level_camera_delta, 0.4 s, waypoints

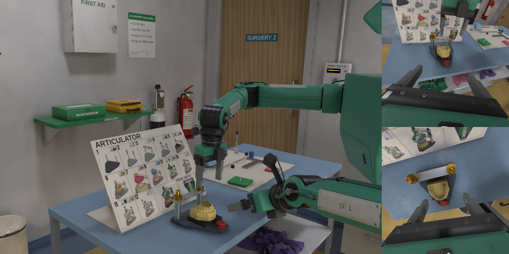R 70 396 1053, -2 100 2, 70 0 71, 84. L 168 385 848, -42 50 76, 88 1 48, 110. Base. Camera 540, 1 21 98, 100 -3 0

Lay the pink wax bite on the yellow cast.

R580503621499537500500 L500500501500500500500 B500500500
